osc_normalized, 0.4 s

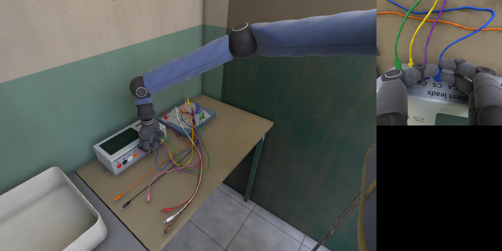R 934 -74 45, 8 -10 -99, 5 99 -9, 2, tips 0 -13 159, 15 10 160, -15 13 161. Base. Camera 309 452 778, 48 -64 -60, -81 -59 -2

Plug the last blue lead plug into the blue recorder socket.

[-0.015, 0.002, -0.004, 0.000, 0.000, 0.000, 0.97, 0.000, -0.101, 0.047, 0.000, 0.088, 0.033, 0.000, 0.088, 0.033, 0.000, 0.000, 0.000]
